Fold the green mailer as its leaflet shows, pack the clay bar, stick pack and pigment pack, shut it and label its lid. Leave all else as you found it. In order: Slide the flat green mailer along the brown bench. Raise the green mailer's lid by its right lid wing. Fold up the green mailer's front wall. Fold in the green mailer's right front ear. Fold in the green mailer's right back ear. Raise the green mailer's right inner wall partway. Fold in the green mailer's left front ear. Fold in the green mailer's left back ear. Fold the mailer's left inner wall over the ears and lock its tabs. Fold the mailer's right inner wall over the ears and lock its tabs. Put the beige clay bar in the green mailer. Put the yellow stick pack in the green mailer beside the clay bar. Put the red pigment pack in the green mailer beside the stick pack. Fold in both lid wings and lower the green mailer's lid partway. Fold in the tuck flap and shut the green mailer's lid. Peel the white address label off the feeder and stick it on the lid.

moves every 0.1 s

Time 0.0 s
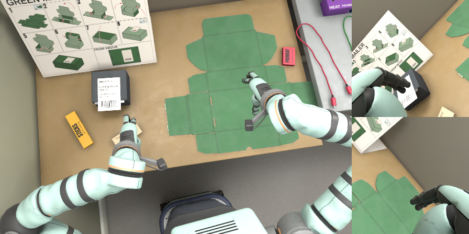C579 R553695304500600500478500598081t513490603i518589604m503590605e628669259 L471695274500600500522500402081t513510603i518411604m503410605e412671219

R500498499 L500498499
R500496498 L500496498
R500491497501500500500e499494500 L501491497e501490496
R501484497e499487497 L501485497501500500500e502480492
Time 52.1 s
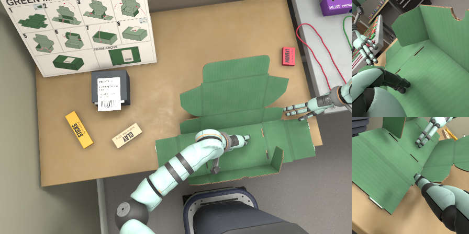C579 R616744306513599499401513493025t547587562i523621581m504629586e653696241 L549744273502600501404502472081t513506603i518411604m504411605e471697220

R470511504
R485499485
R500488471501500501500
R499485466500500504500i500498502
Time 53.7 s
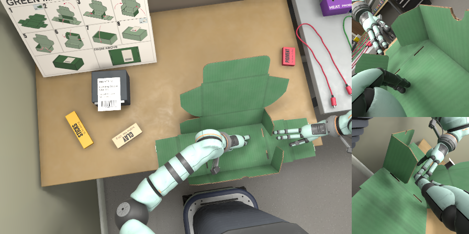C579 R607740280490600500400490499025t547587562i522620581m504629585e663706218 L549745273502600501404502472081t513506603i518411604m503410605e471697220

R539503482500506504500
R536505477500508505500e515503460
R532507472500510506500m499500500
R528510467501512506500m500501499
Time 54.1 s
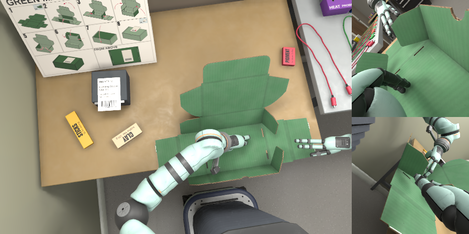C579 R623742270482598502402482511025t547587562i522620581m504629585e671707200 L549745273502600501404502472081t514506603i518411604m503410605e471697220

R524511464501512507500
R522512463501512508500
R520514464501512507500e488504447
R518522468501509506500e483506457 Lm500496501
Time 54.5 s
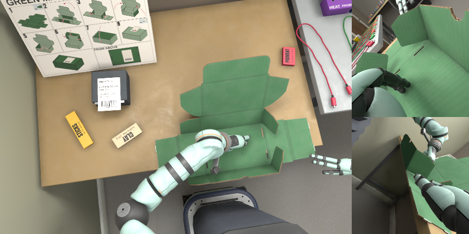C579 R633748254472596509409471528026t547587562i522620581m504630584e670709175 L549745273502600501404502472081t513506603i518411604m503410605e471697220

R514529477501506505500
R507533491501503502500
R501531507500501500500
R495519525
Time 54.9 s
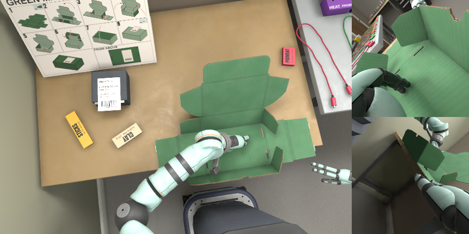C579 R636762250468594512412466533026t547587562i522620581m504630584e663713170 L549744273502600501404502472081t513506603i518411604m503410606e471697220

R492506533500500500500
R495500522 Lm501497500
R498498507
Lt499500500m500497500
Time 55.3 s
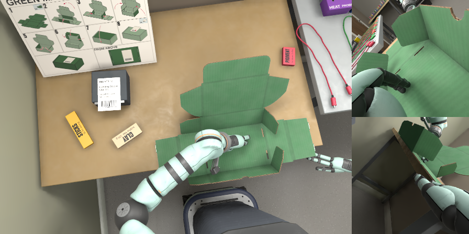C579 R634764259468594512412466533026t547587562i522620581m504630584e662715179 L549745273502600501404502472081t514506603i518411604m504410605e471697220

R500499500
hold
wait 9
Lm500498500
hold
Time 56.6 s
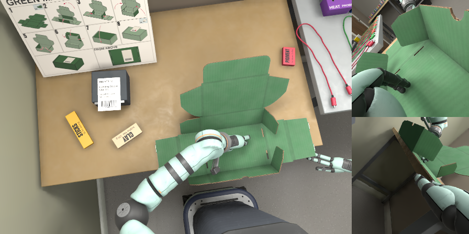C579 R634764259468594512412466533026t547587562i522620581m504630584e662715179 L549745273502600501404502472081t513506603i518411604m503410605e471697220

hold
hold
hold
Lm501498501
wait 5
Lt499500500
hold
Lm501498502
hold
hold
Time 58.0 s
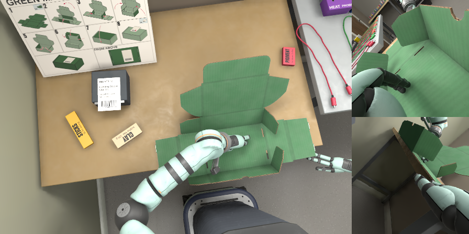C579 R634764259468594512412466533026t547587562i522620581m504630584e662715179 L549744273502600501404502472081t513506603i518411604m504410606e471697220

Lm500498501
hold
hold
hold
Lm500498500
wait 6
Lm500499500
hold
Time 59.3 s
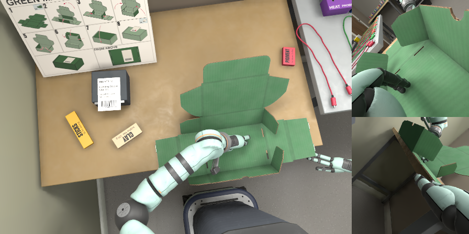C579 R634764259468594512412466533026t547587562i522620581m504630584e662715179 L549745273502600501404502472081t513506603i518411604m503410605e471697220

hold
R499483500 Lt500499500
R497467500e510493495 Lm501499501
R493459503500497500500e513491501
